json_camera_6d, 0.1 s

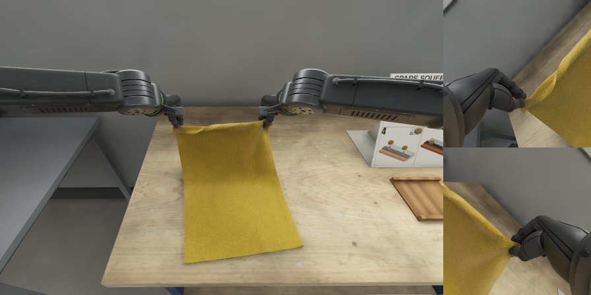R 121 -73 569, -7 60 80, -17 -80 58, 0, tips 12 29 104, 21 41 105, 6 41 106, -8 36 47, -18 35 43. L -125 -72 569, 7 60 80, -16 80 -58, 0, tips 10 -30 105, 21 -39 105, 6 -44 107, -9 -36 47, -18 -35 42. Base. Head 0 46. Camera 1419, 0 -70 -72
{"right": {"position": [0.121, -0.073, 0.569], "rotation": [-0.984, 0.094, -0.154, -0.167, -0.797, 0.581], "gripper": 0.000, "thumb": [0.012, 0.029, 0.104], "index": [0.021, 0.041, 0.105], "middle": [0.006, 0.041, 0.106], "ring": [-0.008, 0.036, 0.047], "little": [-0.018, 0.035, 0.043]}, "left": {"position": [-0.125, -0.072, 0.569], "rotation": [0.985, 0.087, -0.148, -0.158, 0.799, -0.581], "gripper": 0.000, "thumb": [0.010, -0.030, 0.105], "index": [0.021, -0.039, 0.105], "middle": [0.006, -0.044, 0.107], "ring": [-0.009, -0.036, 0.047], "little": [-0.018, -0.035, 0.042]}, "base": [0.000, 0.000, 0.000], "head": [-0.001, 0.798]}

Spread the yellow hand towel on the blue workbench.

{"right": {"position": [0.121, -0.065, 0.639], "rotation": [-0.991, 0.083, -0.104, -0.128, -0.808, 0.575], "gripper": 0.000, "thumb": [0.017, 0.062, 0.087], "index": [0.014, 0.024, 0.096], "middle": [0.003, 0.025, 0.095], "ring": [-0.009, 0.036, 0.047], "little": [-0.018, 0.035, 0.043]}, "left": {"position": [-0.125, -0.064, 0.639], "rotation": [0.992, 0.076, -0.098, -0.119, 0.810, -0.574], "gripper": 0.000, "thumb": [0.017, -0.066, 0.086], "index": [0.014, -0.024, 0.097], "middle": [0.003, -0.025, 0.095], "ring": [-0.009, -0.036, 0.047], "little": [-0.018, -0.034, 0.043]}, "base": [0.000, 0.000, 0.000], "head": [-0.002, 0.798]}
